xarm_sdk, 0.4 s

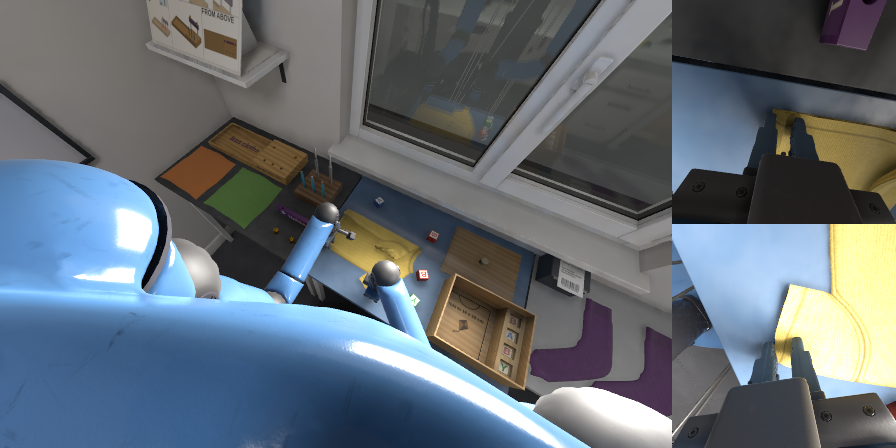R 300 -48 14, 0 1 -100, 97 -23 0, 19. L 426 167 14, 1 0 -100, 98 -22 1, 18. Base. Camera 90 21 838, 45 16 -88, 33 -94 0
right.set_servo_cartesian([299.7, -47.5, 14.4, 179.9, -0.3, 77.0])
right.set_gripper_position(170)
left.set_servo_cartesian([425.6, 167.4, 14.2, 179.6, 0.0, 77.4])
left.set_gripper_position(165)
base.move(0.0, 0.0, 0.0)

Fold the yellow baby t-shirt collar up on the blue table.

right.set_servo_cartesian([303.5, -49.0, 12.1, 180.1, -0.2, 77.0])
right.set_gripper_position(99)
left.set_servo_cartesian([428.6, 167.1, 11.3, 180.2, -0.2, 77.4])
left.set_gripper_position(103)
base.move(0.0, -0.1, 0.0)
